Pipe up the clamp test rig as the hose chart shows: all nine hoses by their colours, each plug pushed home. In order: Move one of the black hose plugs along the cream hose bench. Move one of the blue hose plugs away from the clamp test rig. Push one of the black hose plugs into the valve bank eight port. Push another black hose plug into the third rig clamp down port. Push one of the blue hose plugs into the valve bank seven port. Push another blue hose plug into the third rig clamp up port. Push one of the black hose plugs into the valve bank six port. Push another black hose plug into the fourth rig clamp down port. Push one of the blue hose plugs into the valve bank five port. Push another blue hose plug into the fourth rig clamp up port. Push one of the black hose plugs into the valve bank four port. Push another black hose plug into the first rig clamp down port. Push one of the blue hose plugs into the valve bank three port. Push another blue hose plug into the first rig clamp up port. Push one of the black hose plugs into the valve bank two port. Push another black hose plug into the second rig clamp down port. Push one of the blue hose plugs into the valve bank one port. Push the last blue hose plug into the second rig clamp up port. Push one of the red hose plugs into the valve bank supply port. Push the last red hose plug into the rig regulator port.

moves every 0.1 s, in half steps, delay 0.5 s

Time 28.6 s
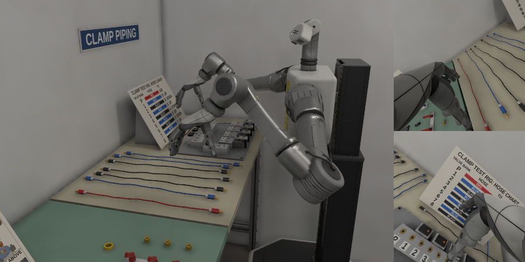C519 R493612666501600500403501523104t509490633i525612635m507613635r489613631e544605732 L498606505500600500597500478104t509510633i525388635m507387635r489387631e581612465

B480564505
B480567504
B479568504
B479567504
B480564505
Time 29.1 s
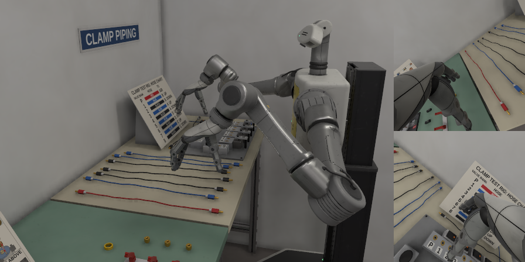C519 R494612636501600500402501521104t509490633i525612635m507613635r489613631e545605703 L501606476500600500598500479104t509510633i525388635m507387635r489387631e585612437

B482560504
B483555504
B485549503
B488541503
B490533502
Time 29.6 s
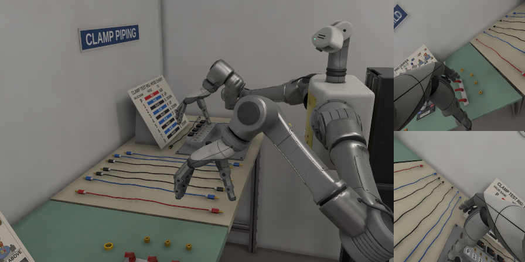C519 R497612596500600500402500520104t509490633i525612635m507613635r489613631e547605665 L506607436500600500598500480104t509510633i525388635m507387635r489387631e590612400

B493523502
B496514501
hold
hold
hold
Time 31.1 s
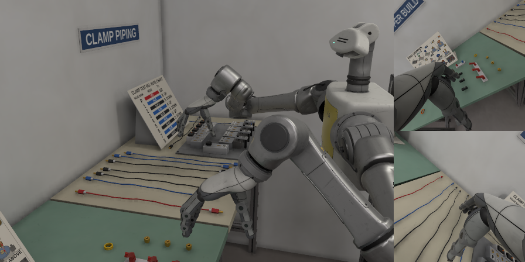C519 R499612566500600500402500519097t509490633i523612635m505594633r488603632e548605635 L510606406500600500598500482104t509510633i525388635m507387635r489387631e595612371

Rm500500499r500500495
hold
R500498502500498502500
R494496503501496504500
R487494506501492508500
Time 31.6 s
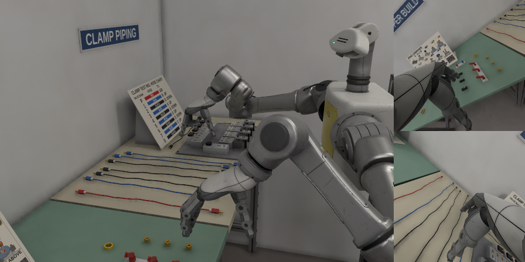C519 R499612566500600500402500519071t509490633i517608636m507547581r490544575e548605635 L510606406500600500598500482104t509510633i525388635m507387635r489387631e595612371

R479490508502486512500
R473486509503482516500
R468482512503478520500
R462476515508474525500e522490531
R459470519513470530500e527486536
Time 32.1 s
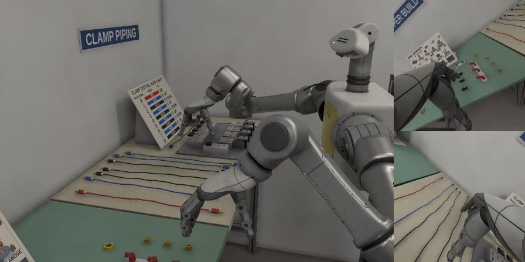C519 R497611566498600501401498515071t509490633i517608636m507547581r489544572e548605636 L510606406500600500598500482104t509510633i525388635m507387635r489387631e595612371

R455462524519466537500e531486537
R452456529526462542500e535486541
R453450531533460547500
R457442534541458552500
R461436535550456556500
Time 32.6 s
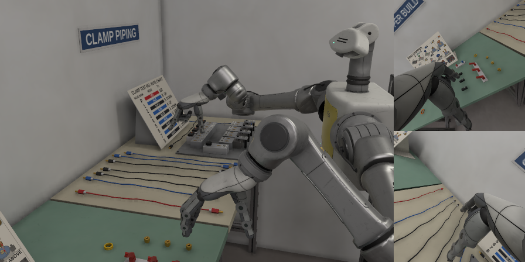C519 R486606570478597505403479493071t509490633i517608636m507547581r489544571e553602643 L510606406500600500598500482104t509510633i525388635m507387635r489387631e595612371

R472430535561456560500
R481430532572456563500
R494432525580456565500
R507440519589456568500
R522450512595456569500
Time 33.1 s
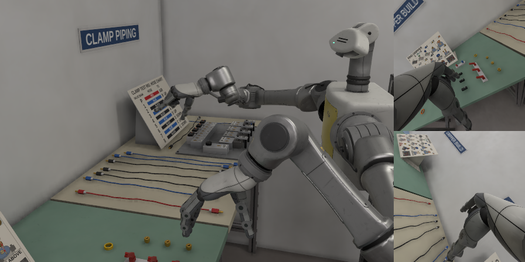C519 R472591578436575520429453448071t509490633i517608636m507547581r489544571e563597653 L510606406500600500598500482104t509510633i525388635m507387635r489387631e595612371

R537468504601456568500
R550484495605454569500
R557490492615456575500
R557482490621460587500
R551478489622466596500
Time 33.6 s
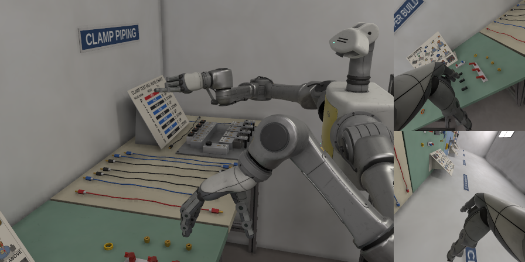C519 R470572583402507518481487403071t509490633i517608636m507547581r489544571e577590664 L510606406500600500598500482104t509510633i525388635m507387635r489387631e595612371

R545490492623468598500e520490509
R540514499622470594500e520486509
R535538512623470586500e517486505
R526560530621470576500
R514572548617470565500
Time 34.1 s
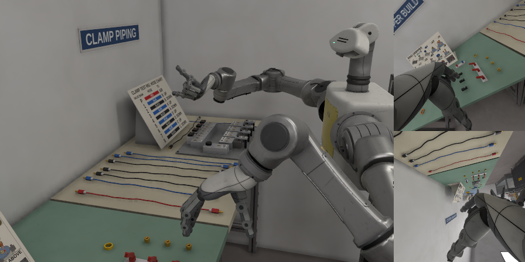C519 R483566579420453464492569428071t509490633i517608636m507547581r489544571e589583670 L510606406500600500598500482104t509510633i525388635m507387635r489387631e595612371

R507578566613472553500e513488504
R504578582609474542500e513490504
R503574597603474531500e511490502
R500566608595476522500e508488501
R501554611588480515500e508486501
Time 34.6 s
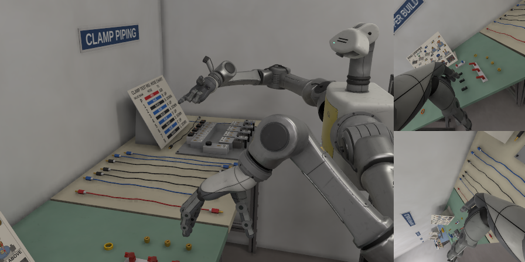C519 R494579581474496403431570516071t509490633i517608636m507547581r489544571e596579672 L510606406500600500598500482104t509510633i525388635m507387635r489387631e595612371

R503544611581482508500e511488502
R506534606569486502500e506492501
R507524596561488500500e502494500
R509514584550490497500e502492500
R510508567540492495500e500496500
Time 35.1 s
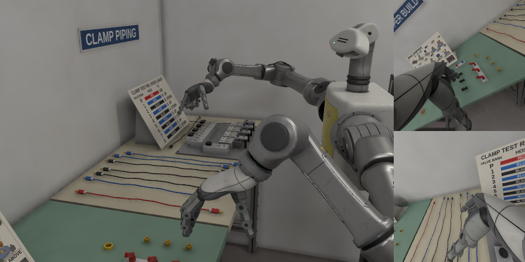C519 R494601608486571431410520538071t509490633i517608636m507547581r489544571e601576673 L510606406500600500598500482104t509510633i525388635m507387635r489387631e595612371

R509504553530496495500e500498500
R506502535522498496500
R505500517512498498500
hold
hold
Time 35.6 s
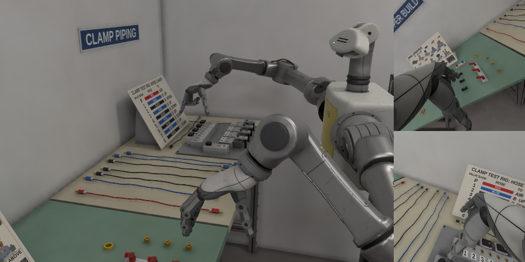C519 R496608635493596474406502533071t509490633i517608636m507547581r489544571e603574673 L510606406500600500598500482104t509510633i525388635m507387635r489387631e595612371

hold
hold
hold
R502498498
hold
hold
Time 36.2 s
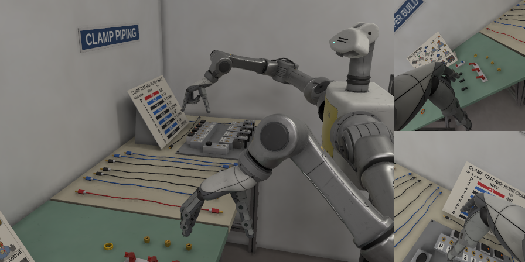C519 R497609640495598483405500532071t509490633i517608636m507547581r489544571e603573673 L510606406500600500598500482104t509510633i525388635m507387635r489387631e595612371

R496506501t500503501i499502500
R490512502t501506501i500499500
R487518504t502509501i500495500
R487520504t502510500i500491500
R487520504t502509500i500490500
R485520507t502509500i500490500
R481524507t502510500i500490500
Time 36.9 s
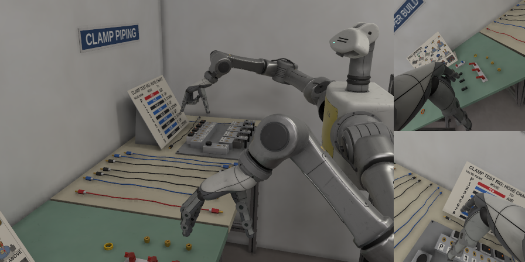C519 R496610640495598483405500532069t509493634i516608635m507547581r489544571e602574673 L510606406500600500598500482104t509510633i525388635m507387635r489387631e595612371

R479526506t502510500i500490500
R479528506t502510500i500489500
R479528508t502509500i500489500
R479530508t502509500i500489500
R479530508t501508500i500489500
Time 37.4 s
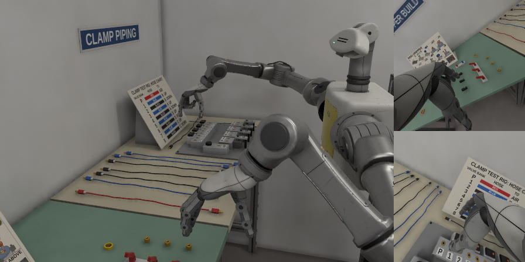C519 R491616641495598483405501532045t512508634i516592636m507547581r489544571e599578673 L510606406500600500598500482104t509510633i525388635m507387635r489387631e595612371

R477530506t501507500i500489500
R477530506t502508500i500494500
R477530508
R479528508t500508498i501489497m500500498r500500499
R481528507t500499500i500498500m500500499r500499500
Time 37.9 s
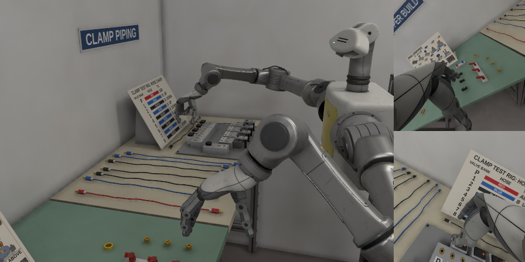C519 R485624643495598483405501532024t514521634i517577636m507547581r489544571e595582672 L510606406500600500598500482104t509510633i525388635m507387635r489387631e595612371

R481526505t500501500
R483524505t500502500i500499500
R483522507t501514496i502487495m500500498r500501497
R485520505t500501501i499502500m500500501r500501500
R487518504t500498501
